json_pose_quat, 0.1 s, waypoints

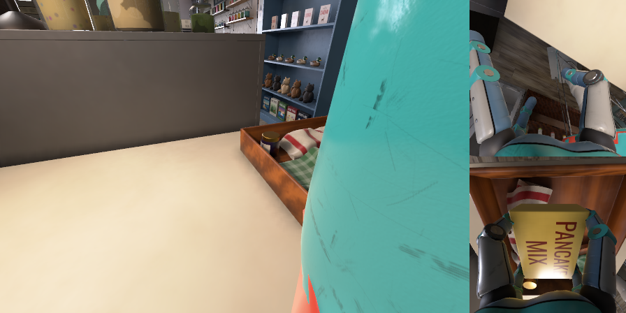R 80 -678 140, 0 0 -100, -8 100 0, 110, tips 0 -60 124, 64 0 124, 0 64 125, -59 0 124. L 350 201 228, 0 -1 -100, 59 -81 0, 58, tips 0 35 123, 97 0 108, 0 -36 123, -96 0 108. Base. Head -59 31. Camera 121 -78 295, 43 -73 -52, -86 -51 0
{"right": {"position": [0.080, -0.678, 0.140], "rotation": [0.001, 0.039, -0.999, 0.001], "gripper": 0.110, "thumb": [0.000, -0.060, 0.124], "index": [0.064, 0.000, 0.124], "middle": [0.000, 0.064, 0.125], "ring": [-0.059, 0.000, 0.124]}, "left": {"position": [0.350, 0.201, 0.228], "rotation": [0.003, 0.951, 0.309, -0.003], "gripper": 0.058, "thumb": [0.000, 0.035, 0.123], "index": [0.097, 0.000, 0.108], "middle": [0.000, -0.036, 0.123], "ring": [-0.096, 0.000, 0.108]}, "base": [0.000, 0.000, 0.000], "head": [-1.038, 0.549]}

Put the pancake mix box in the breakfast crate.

{"right": {"position": [0.037, -0.648, 0.139], "rotation": [0.000, 0.014, -1.000, -0.001], "gripper": 0.095, "thumb": [-0.001, -0.039, 0.125], "index": [0.041, -0.007, 0.127], "middle": [-0.004, 0.041, 0.127], "ring": [-0.025, -0.007, 0.122]}, "left": {"position": [0.350, 0.202, 0.228], "rotation": [0.004, 0.950, 0.311, -0.003], "gripper": 0.059, "index": [0.096, 0.000, 0.109], "ring": [-0.096, 0.000, 0.109]}, "base": [-0.001, 0.000, 0.001], "head": [-1.035, 0.550]}
